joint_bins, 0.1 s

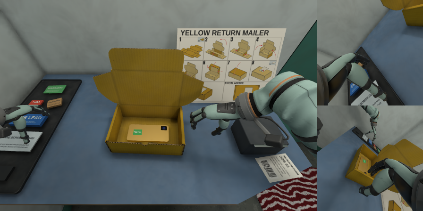R joints 43 51 -12 129 111 -97 22, 427 -130 929, 4 14 -99, 34 93 14, 45, tips 12 11 104, 17 68 106, 4 68 105. L joints 5 83 10 122 86 -73 53, 464 397 885, 1 0 -100, -100 5 -1, 81, tips 12 13 102, 18 -91 103, 3 -92 104. Torso joints 172. Base. Head 0 35. Camera 194 1 1285, 67 0 -74, 0 -100 0

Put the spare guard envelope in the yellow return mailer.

128 128 128 128 128 128 128 141 128 128 128 128 128 128 128 128 128 118 122 140 118 134 129 109 255 128 128 128 128 128 128 128 128 128 128 128 128 128 128 128
